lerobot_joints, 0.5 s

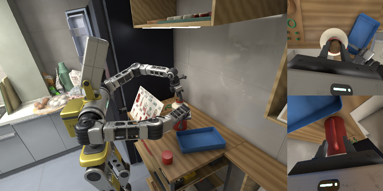R joints 84 5 -100 51 117 -47 -44, 578 89 962, 12 60 -79, -98 19 0, 50. L joints 108 27 -108 70 -83 77 50, 598 177 1090, 26 4 -97, 14 -99 0, 34. Torso joints 469. Base. Camera 303 -751 1630, 3 89 -46, 99 -9 -12
{"right_j1.pos": 83.6, "right_j2.pos": 4.9, "right_j3.pos": -99.8, "right_j4.pos": 51.4, "right_j5.pos": 117.5, "right_j6.pos": -47.4, "right_j7.pos": -44.5, "right_grip.pos": 45, "left_j1.pos": 107.9, "left_j2.pos": 27.1, "left_j3.pos": -107.7, "left_j4.pos": 70.3, "left_j5.pos": -83.4, "left_j6.pos": 77.0, "left_j7.pos": 49.8, "left_grip.pos": 31, "t1.pos": 469.5, "forward.pos": 0.0, "left.pos": 0.0, "turn_left.pos": 0.0}

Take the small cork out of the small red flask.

{"right_j1.pos": 83.5, "right_j2.pos": 4.9, "right_j3.pos": -99.6, "right_j4.pos": 51.1, "right_j5.pos": 117.7, "right_j6.pos": -47.7, "right_j7.pos": -44.6, "right_grip.pos": 1, "left_j1.pos": 107.9, "left_j2.pos": 27.2, "left_j3.pos": -107.7, "left_j4.pos": 70.3, "left_j5.pos": -83.3, "left_j6.pos": 77.0, "left_j7.pos": 49.7, "left_grip.pos": 0, "t1.pos": 469.4, "forward.pos": 0.0, "left.pos": 0.0, "turn_left.pos": 0.0}
